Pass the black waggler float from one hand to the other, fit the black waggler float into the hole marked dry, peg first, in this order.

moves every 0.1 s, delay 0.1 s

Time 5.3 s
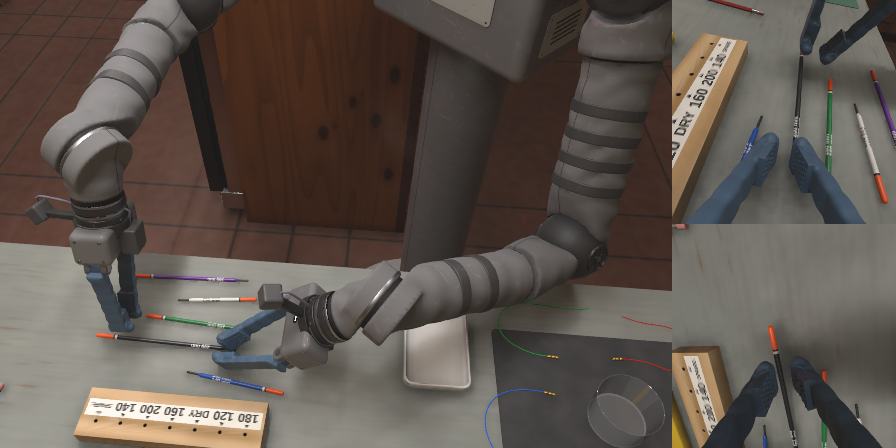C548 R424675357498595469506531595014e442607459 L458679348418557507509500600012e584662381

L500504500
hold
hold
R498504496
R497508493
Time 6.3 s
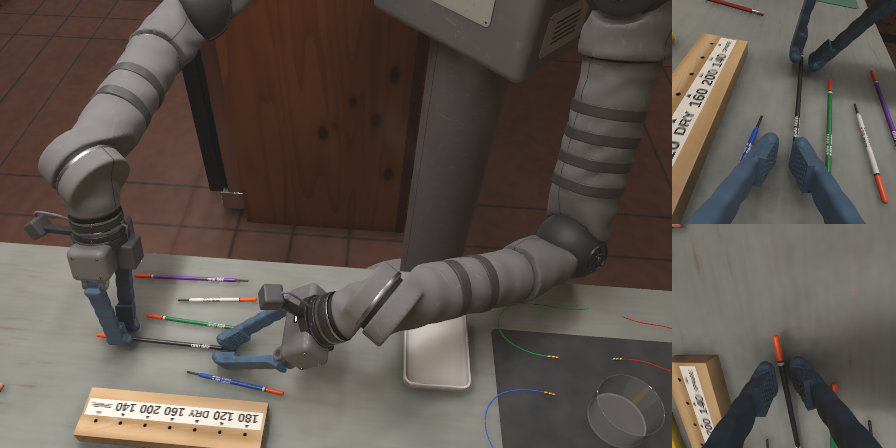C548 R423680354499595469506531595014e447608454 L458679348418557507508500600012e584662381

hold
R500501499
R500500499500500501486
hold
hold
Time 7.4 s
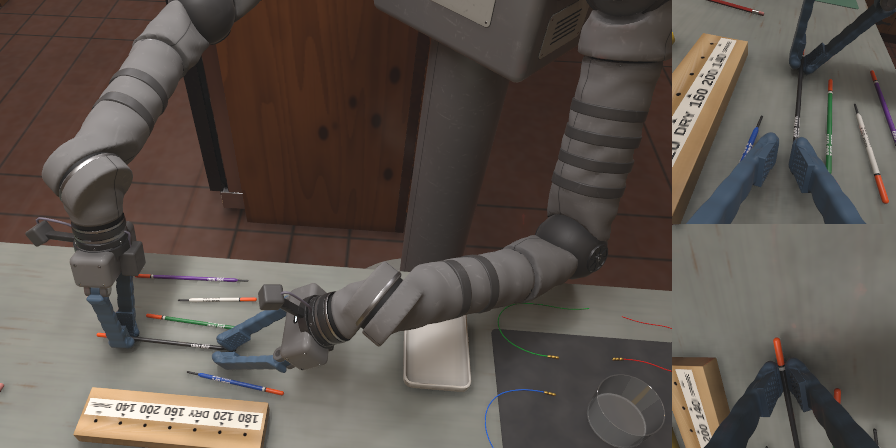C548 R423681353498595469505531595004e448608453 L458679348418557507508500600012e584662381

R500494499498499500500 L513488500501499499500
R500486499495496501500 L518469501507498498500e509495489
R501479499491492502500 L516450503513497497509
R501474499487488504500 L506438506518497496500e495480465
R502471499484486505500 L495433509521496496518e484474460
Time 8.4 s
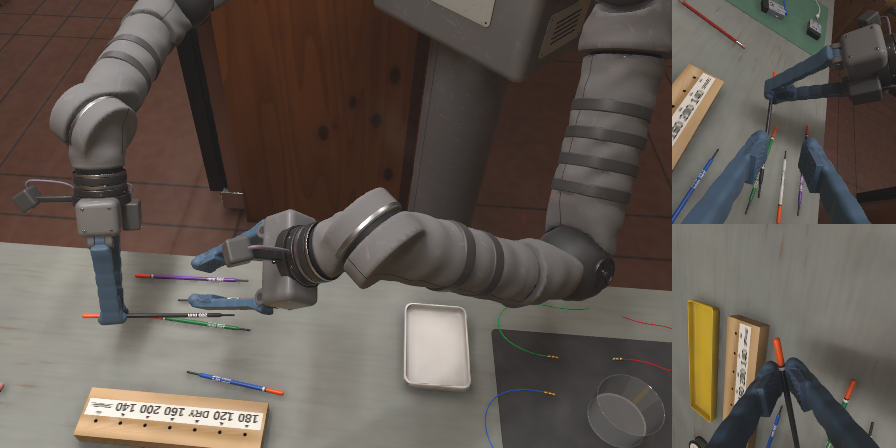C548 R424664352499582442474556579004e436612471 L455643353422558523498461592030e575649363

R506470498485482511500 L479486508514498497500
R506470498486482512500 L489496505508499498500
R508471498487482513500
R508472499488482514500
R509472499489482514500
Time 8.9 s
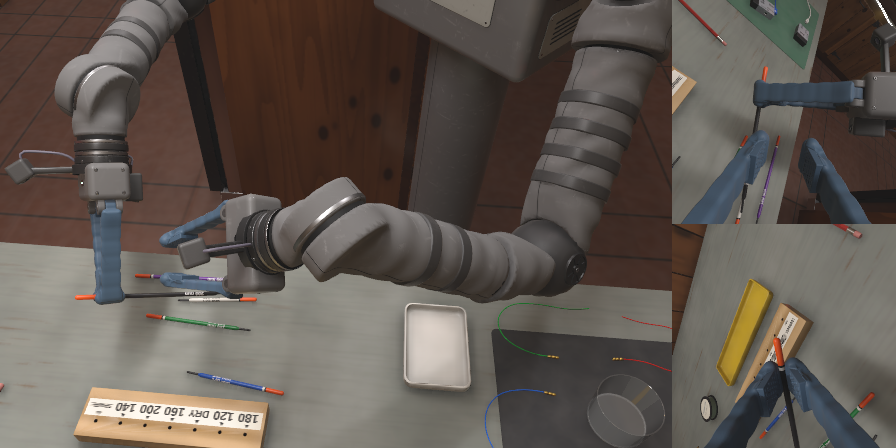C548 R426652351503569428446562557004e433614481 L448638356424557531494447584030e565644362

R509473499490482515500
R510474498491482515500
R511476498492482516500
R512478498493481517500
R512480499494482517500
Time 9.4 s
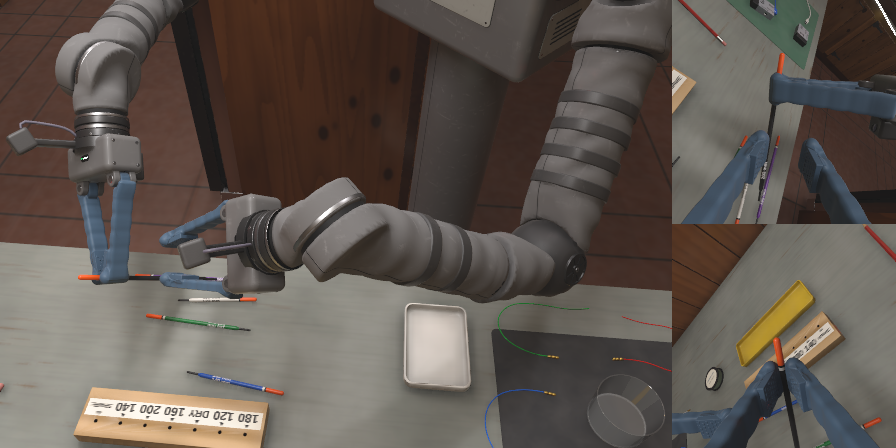C548 R431641351508560421421553532004e430612485 L448638356424557531494447584030e565644362

R512482499495482517500
R512485500496482517500
R512487499496482517500
R512489499496483517500
R511492499497485515500
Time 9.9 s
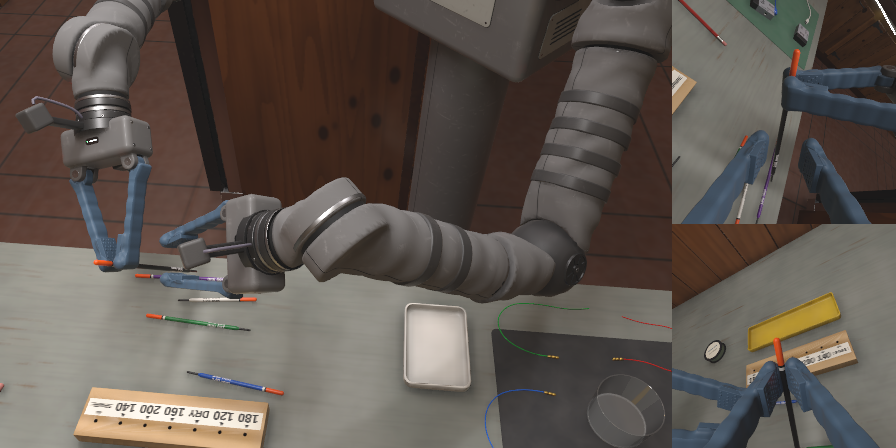C548 R436634350514558420405529504004e428607485 L448638356424557531494447584030e565644362

R509495500498488512500
R506497500499492508500
R504498500499495504500
hold
hold
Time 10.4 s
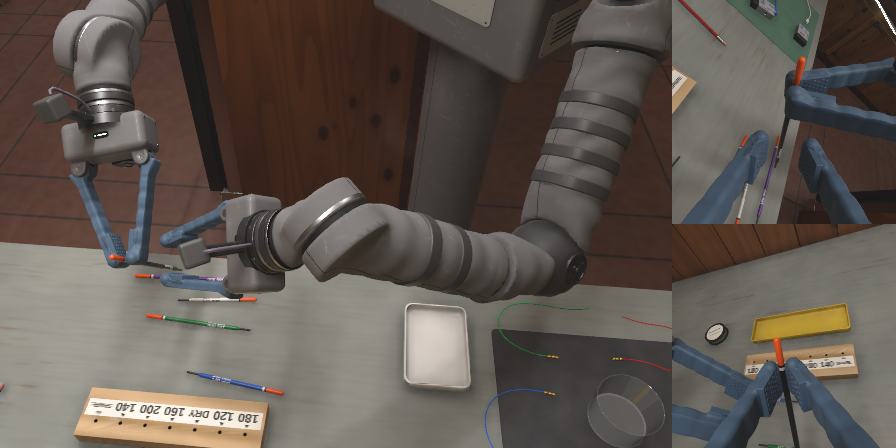C548 R439632350517558421402518492004e428605485 L448638356424557531494447584030e565644362

R500500500500500500500
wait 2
L493505502501499500495
L486510504501499500488
L478516508
L475517509
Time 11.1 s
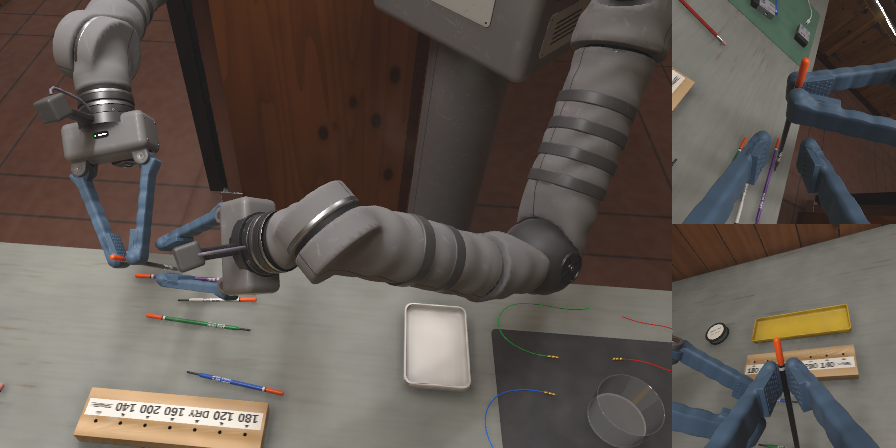C548 R439632350517558421402518492004e428605485 L445641357423557531494446584018e562645364

L479515508
L485510506
L492506503
hold
hold
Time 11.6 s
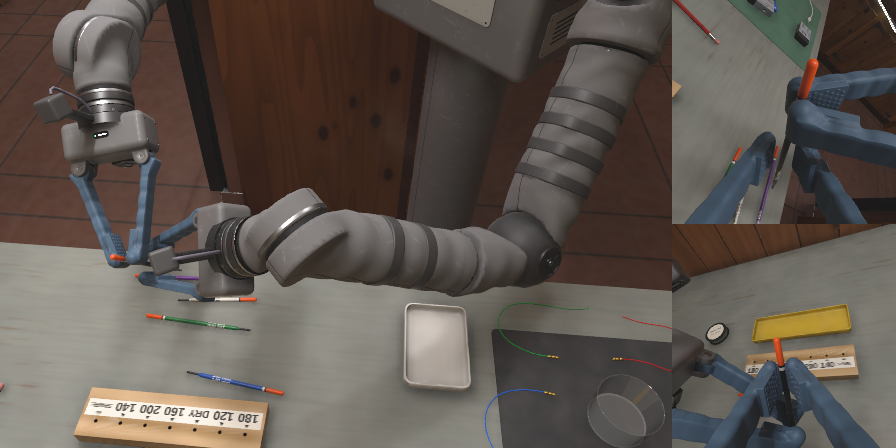C548 R439632350517558421402518492004e428605484 L439645360423557531494446584018e559646366

L500500500500500500482
L500500500
hold
hold
hold
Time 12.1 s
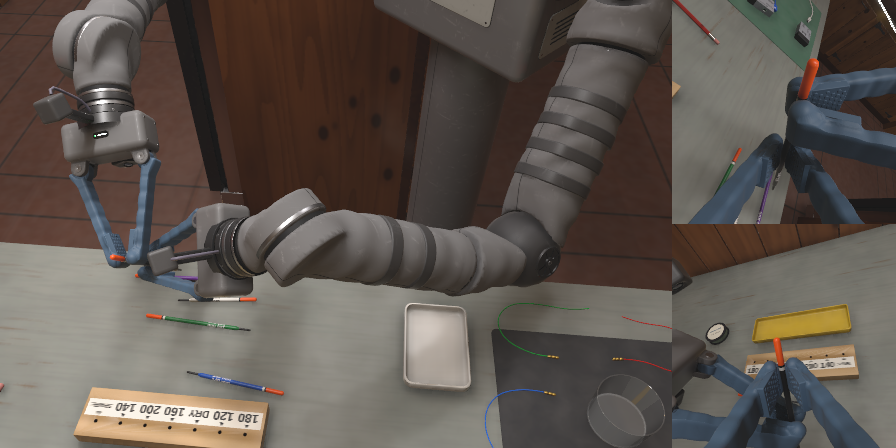C548 R439632350517558421402518492004e428605485 L439645360423557531494446584004e558646366

hold
hold
hold
R500500500500500500512
hold
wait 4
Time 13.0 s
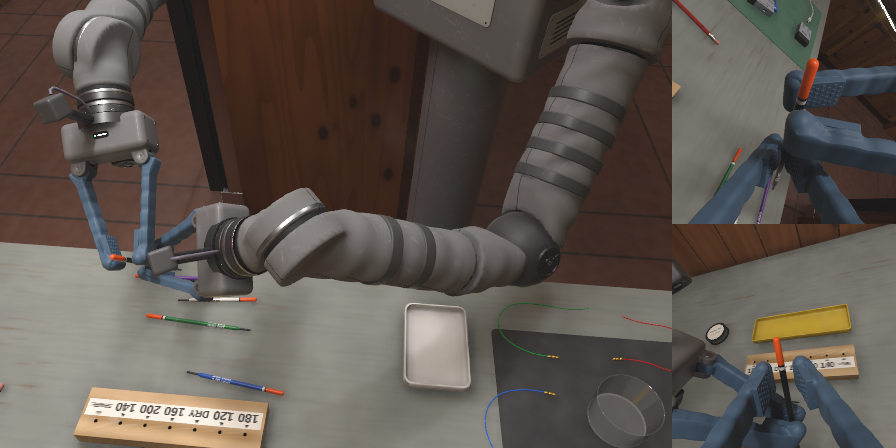C548 R439632350517558421402518492018e428605485 L439645360423557531494446584004e558646366

R499498503500500500508
R498493509
R495485520500499500524 L501500497499500501500
R491477531500497499500 L504500490497500501500
R488475535501495498518 L509499477492500502500
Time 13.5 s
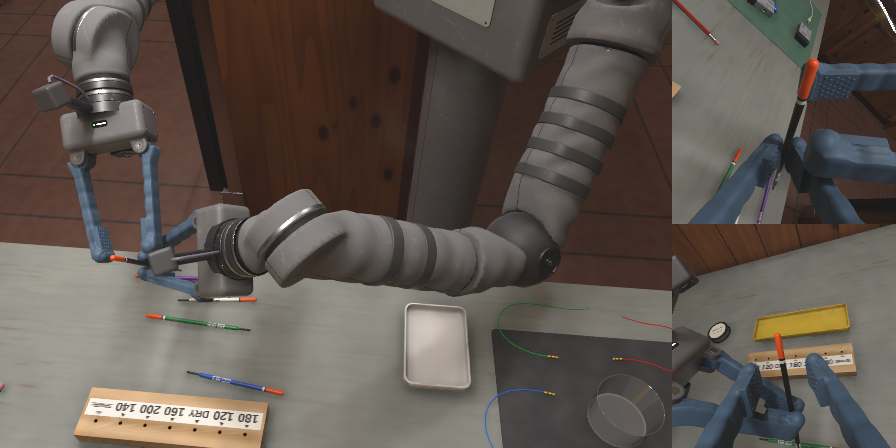C548 R438630354517558421402518492050e427604487 L439645359423556530494446584004e558646366

R488478530501493498500 L514499462486501502500
R492485520501493498500 L519500450481501503500
R496492510 L521502443478501504500
R498497504 L522504442476501504500
L521505444475501505500e524497489
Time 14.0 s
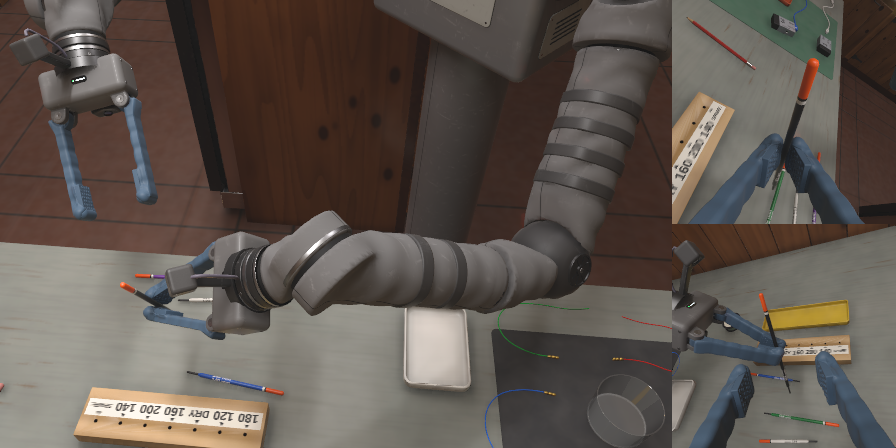C548 R434622363525558423403520484060e424600496 L445645342421558518497466594004e565643360

L519506448476501504500e522500493
L517508454477501504500e520503497
L514507463481501503500
L510507474488500502500
L506505485
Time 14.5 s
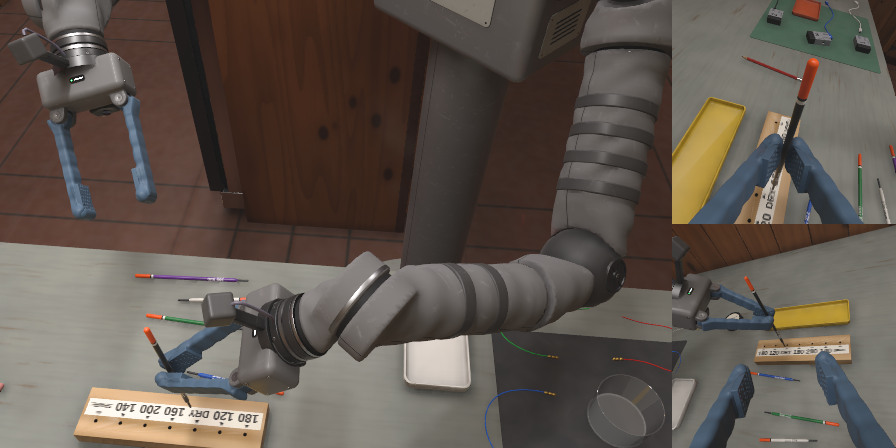C548 R434622364525558423403521484060e424600496 L451648322417556502500497600004e574642356

hold
hold
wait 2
L500502500
L499504500
L499509500
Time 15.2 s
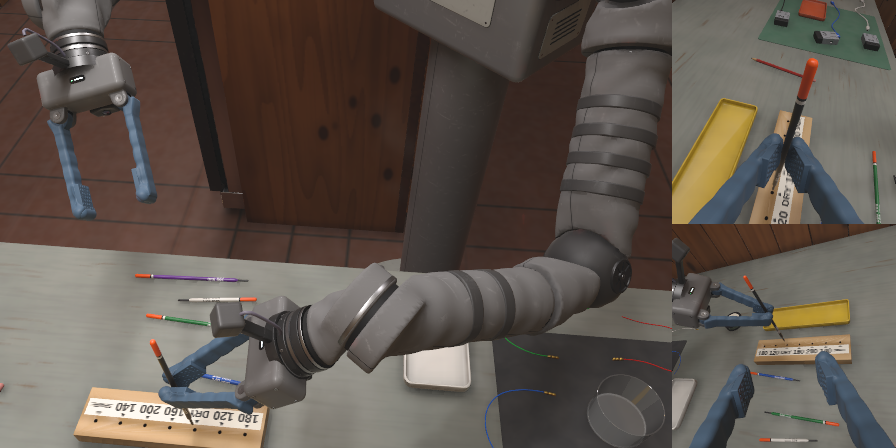C548 R434622363525559423403520484060e424600496 L452649320417556500500500600004e576643356

L499512500
L500514500
L500512500
L500509500
L500505500
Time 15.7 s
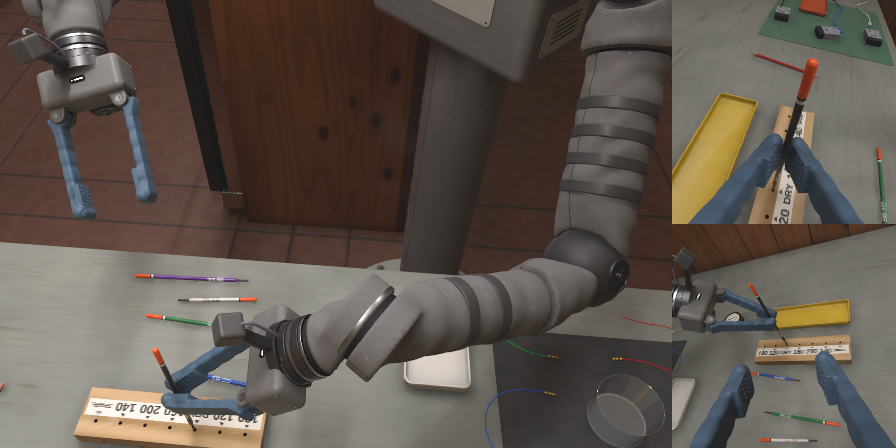C548 R434622363525558423403520484060e424600496 L452653320417556500500500600004e576644358

hold
hold
hold
L500501500
L500503500
L500506500
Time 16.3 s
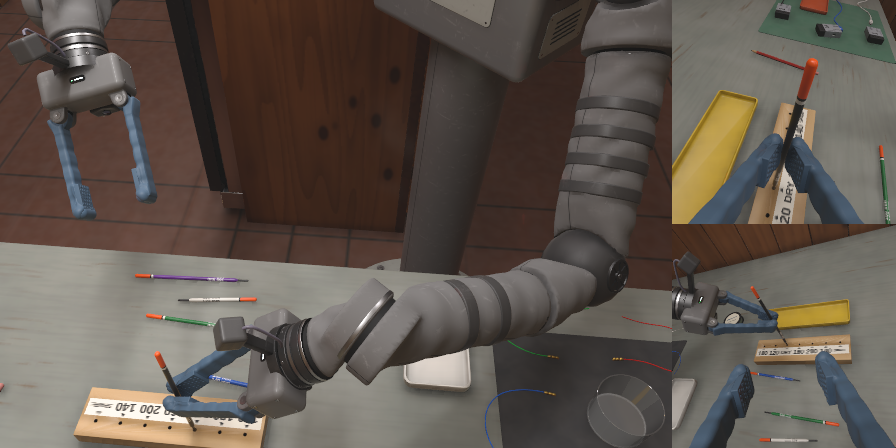C548 R434622364525558423403520484060e424600496 L452655320417556500500500600004e576644358

L500508500
L500508500
L500507500
hold
hold
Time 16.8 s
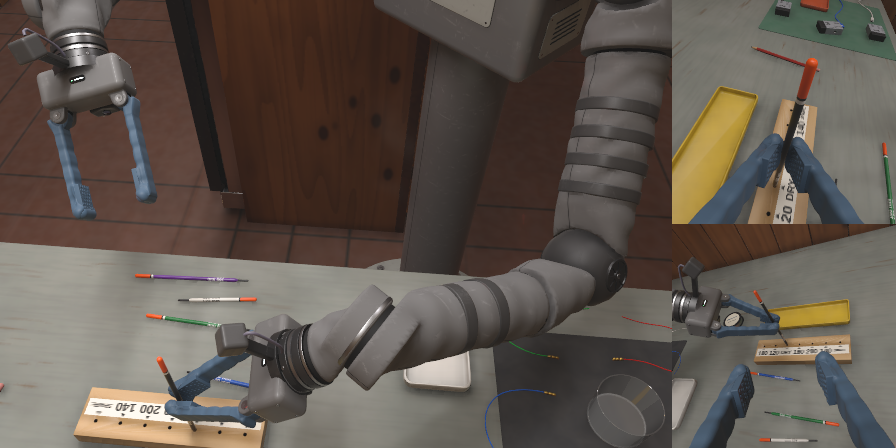C548 R434622364525558423403520484060e424600496 L452657320417556500500500600004e576645359

R500500500
hold
hold
L500503500500500500530
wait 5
L505497501500500500511
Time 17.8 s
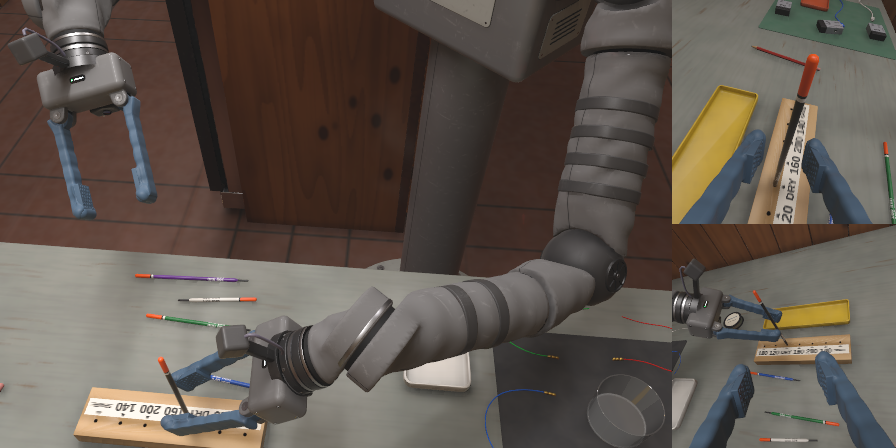C548 R434622364525558423403520484060e424600496 L452658320417555500500500600036e576645359

L513491501
L526482501500500500513e522499496
L541472500e534497493
L546469501
L542473501
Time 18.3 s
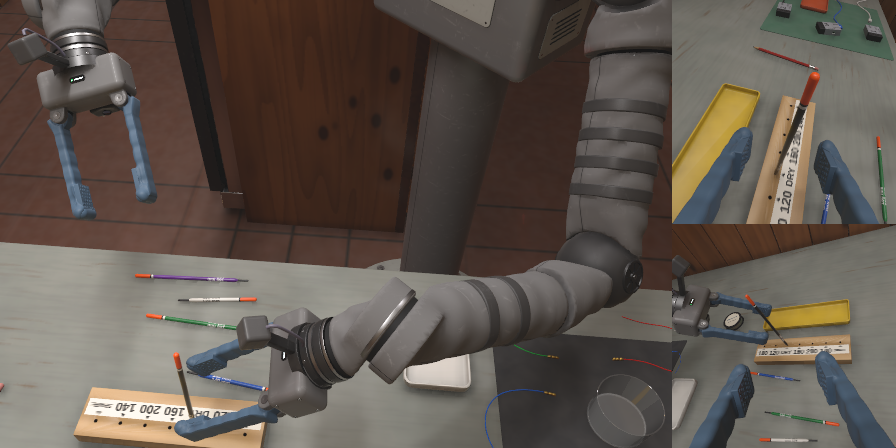C548 R434622364525558423403521484060e424600496 L459653320417555500499500600060e583645358

L529481502
L515489501
hold
hold
hold
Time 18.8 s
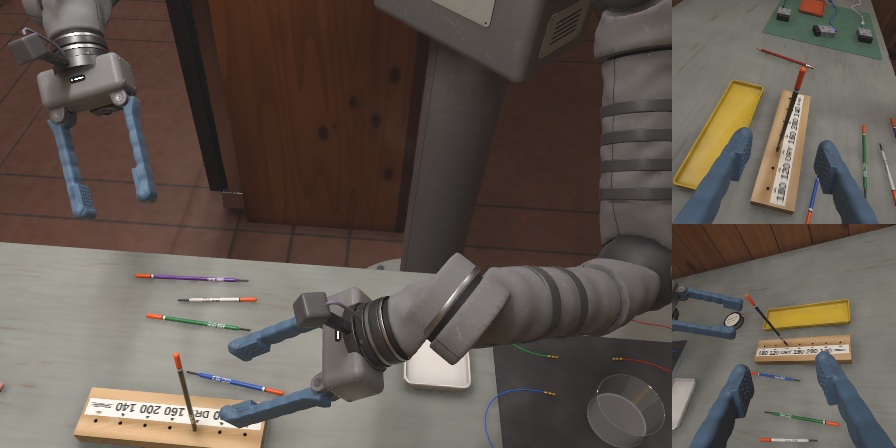C548 R434622364525558423403521484060e424600496 L471645320417555500499500600060e593644355

hold
hold
hold
hold
hold
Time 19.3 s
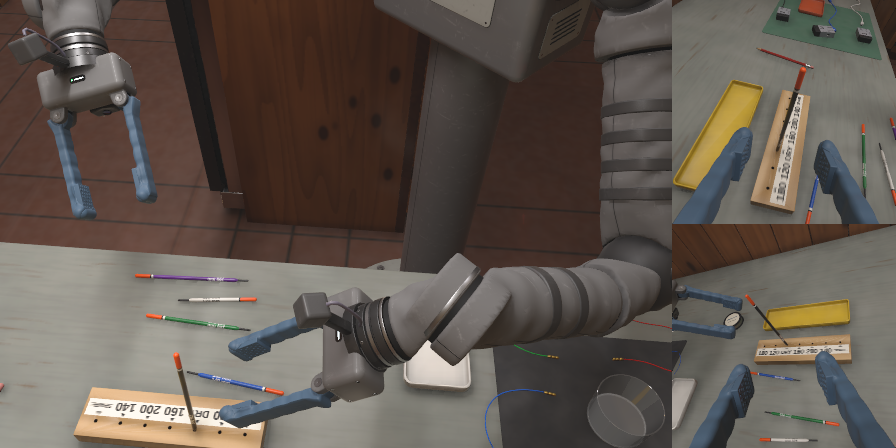C548 R434622364525559423403520484060e424600496 L471645320417556500500500600060e593643355

hold
hold
hold
hold
hold
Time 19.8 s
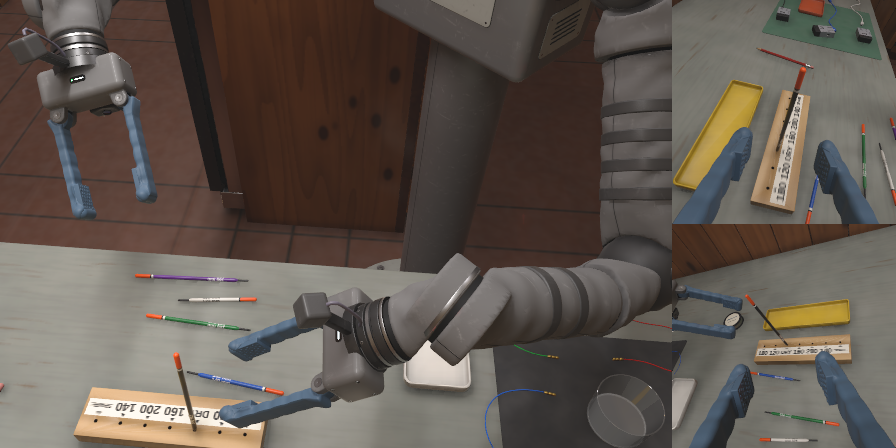C548 R434622364525559423403520484060e424600496 L471645320417556500500500600060e593643355

done
